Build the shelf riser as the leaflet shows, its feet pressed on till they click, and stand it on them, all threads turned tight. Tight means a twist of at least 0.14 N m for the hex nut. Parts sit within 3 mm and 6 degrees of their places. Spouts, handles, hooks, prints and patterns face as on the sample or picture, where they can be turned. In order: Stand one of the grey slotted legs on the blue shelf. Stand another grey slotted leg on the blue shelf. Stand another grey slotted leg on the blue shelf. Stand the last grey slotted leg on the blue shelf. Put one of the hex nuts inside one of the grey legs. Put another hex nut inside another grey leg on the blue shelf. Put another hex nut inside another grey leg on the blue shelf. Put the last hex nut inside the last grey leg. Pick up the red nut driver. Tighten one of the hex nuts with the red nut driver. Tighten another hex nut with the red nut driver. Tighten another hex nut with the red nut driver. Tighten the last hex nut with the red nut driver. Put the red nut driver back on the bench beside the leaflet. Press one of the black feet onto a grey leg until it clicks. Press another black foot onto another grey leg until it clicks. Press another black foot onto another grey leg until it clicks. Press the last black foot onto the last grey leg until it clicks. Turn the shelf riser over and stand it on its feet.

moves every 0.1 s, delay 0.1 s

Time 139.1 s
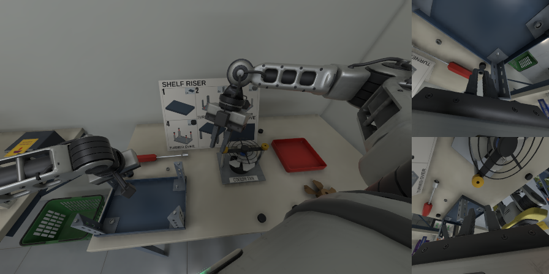C546 R508583318477591464585500447024e590533318 L432605302477592533419500442012e386544246 E474546

L488515473500486501500
L486521489501487501500
L487522505501489501500
L490519515501491501500
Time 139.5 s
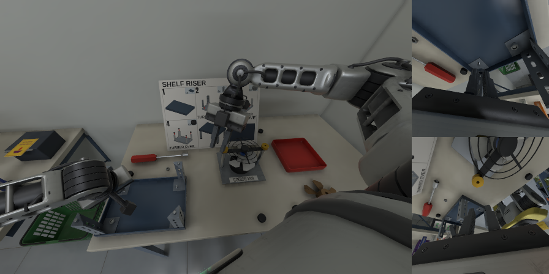C546 R508583318477591464585500447024e590533318 L427612299470591529430500429012e385549242 E474546

L494513514501494500500
L498507509501497500500
L499502505
hold
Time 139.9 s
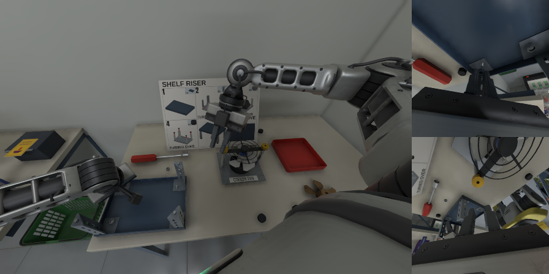C546 R508583318477591464585500447024e590533318 L425616303468591528434500425012e387551244 E474546

hold
hold
L500502500
L500504499500499500500
L500507499
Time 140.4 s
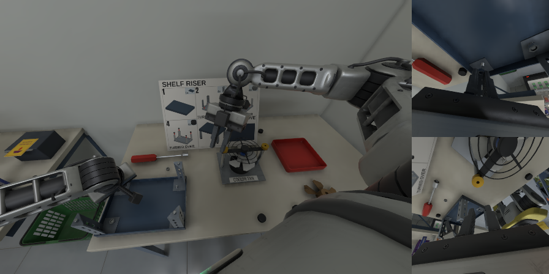C546 R508583318477591464585500447024e590533318 L425617303468591528435500424012e387551244 E474546

L500508499
L500507500
L500505500
L500504500
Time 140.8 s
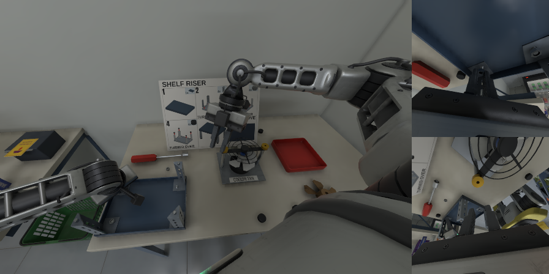C546 R508583318477591464585500447024e590533318 L425619303468590528435500424012e387553244 E474546

L501504500
hold
hold
L501500500500500500512
